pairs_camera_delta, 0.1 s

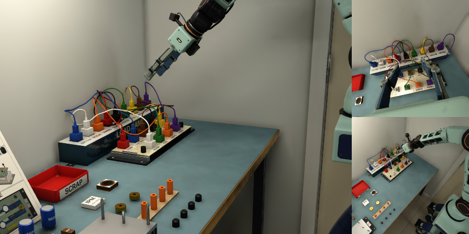R -65 -148 1448, -62 63 47, 41 -25 88, 70. Base. Camera 479, -1 -96 -27

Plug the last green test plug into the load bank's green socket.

position x=+42 y=+8 z=-33 rotation rx=-0.2 ry=+0.3 rz=-1.1 | base forward=+0 left=+0 turn_left=+0.0
